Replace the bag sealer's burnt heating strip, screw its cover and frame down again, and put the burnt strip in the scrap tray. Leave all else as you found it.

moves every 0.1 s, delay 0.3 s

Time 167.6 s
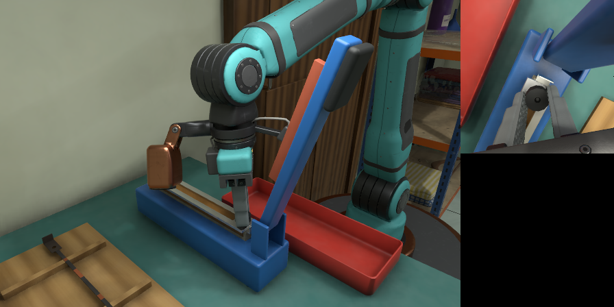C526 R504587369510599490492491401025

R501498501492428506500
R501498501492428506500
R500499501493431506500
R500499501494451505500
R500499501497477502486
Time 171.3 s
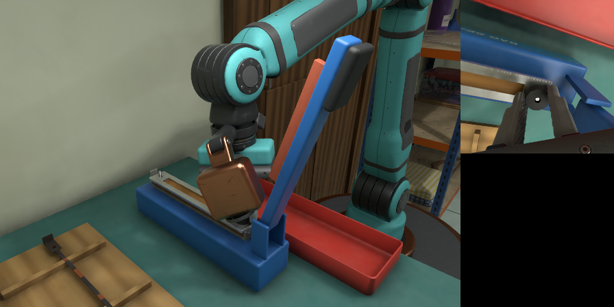C526 R504587369509599490594488468025

R501498501505558494500
R501499501498484502500
hold
R500499501496461504500
R500499500
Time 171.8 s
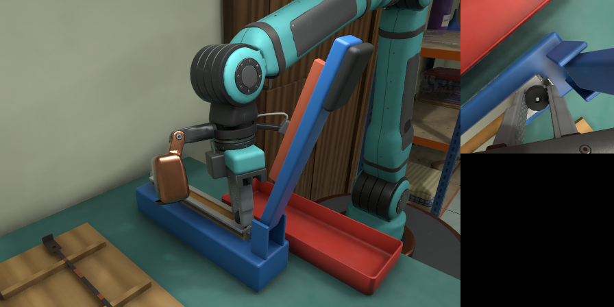C526 R504587369510599490530488405025

hold
R500499500499504500500
R500499500501521498500
R500499500502532497500
R500499501502528497500
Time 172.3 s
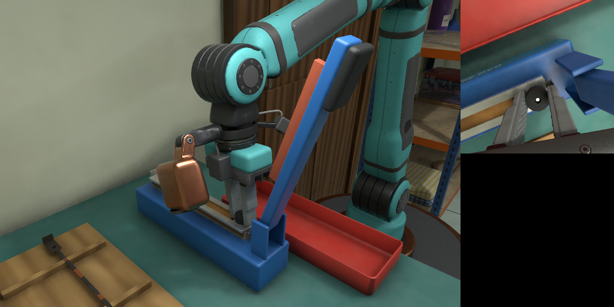C526 R504587369509599491561487422025

hold
hold
hold
hold
R501499501500502499513
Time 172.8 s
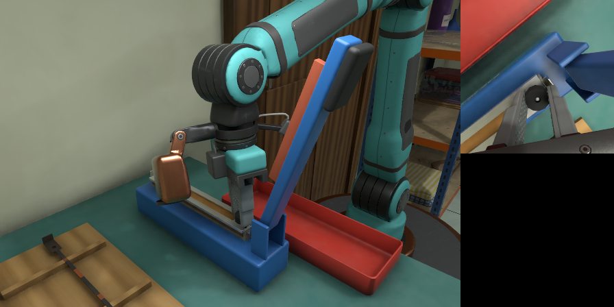C526 R504587369509599491536488407025

hold
hold
hold
hold
hold
R500491501
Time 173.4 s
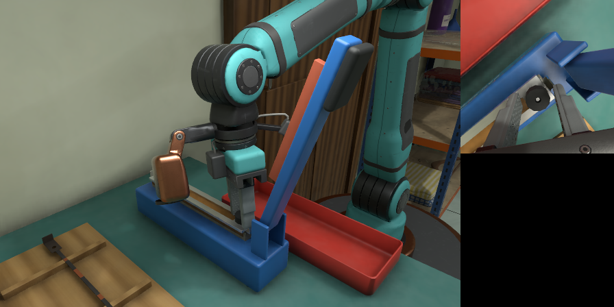C526 R504587369509599491534488407038

R498484502
R494482506
R490486512
R483491522500499501500
R477494533500498501503
R472496545501498502500
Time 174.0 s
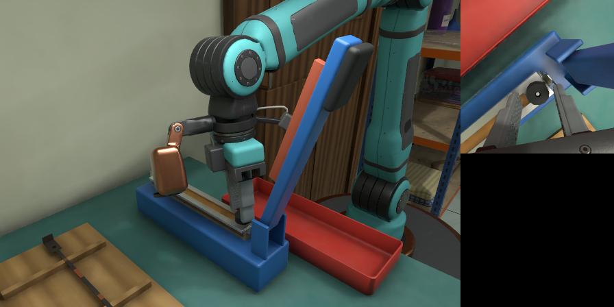C526 R503584369509599491534488407038

R469498554502497503500
R468499560503496503500
R467500562503496503504
R467502563503496503500
R467504562503496504500
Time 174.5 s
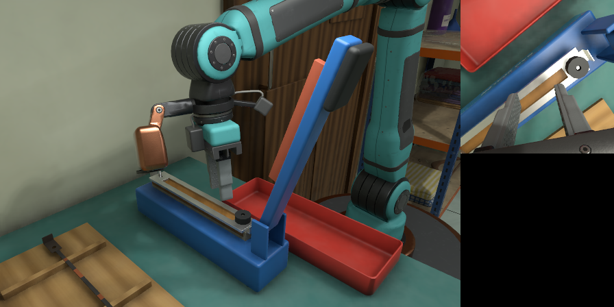C526 R494582383508599492536489407041

R468508562503496504500
R468513561503496504504
R469521558503496503500
R471527554503496503500
R477529545503497502500
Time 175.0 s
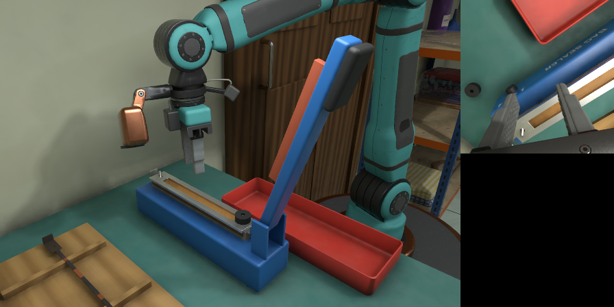C526 R481583406504600495541494409045

R483525534502498502500
R489517522
R494510513501499501500
hold
hold
